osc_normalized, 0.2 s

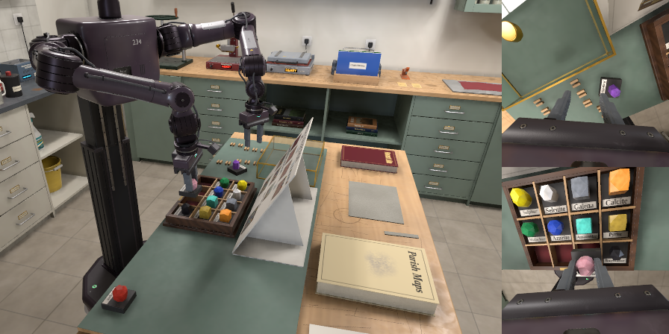R 500 -71 111, -6 14 -99, 42 -90 -15, 30. L 451 291 122, 0 0 -100, -15 -99 0, 50. Base. Camera 1260 -734 673, -56 70 -45, 77 63 2

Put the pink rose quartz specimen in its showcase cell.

[-0.005, 0.020, -0.070, 0.000, 0.000, 0.000, 1.00, 0.000, 0.000, 0.000, 0.000, 0.000, 0.000, 0.09, 0.000, 0.000, 0.000]
